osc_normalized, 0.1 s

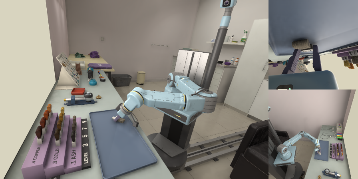R 607 -20 801, 24 -50 -83, 90 43 0, 37. Base. Camera 983 475 1215, -66 -66 -35, -73 68 9

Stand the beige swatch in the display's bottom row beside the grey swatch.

[0.000, 0.000, 0.000, 0.000, 0.000, 0.000, 0.44, 0.000, 0.000, 0.000]
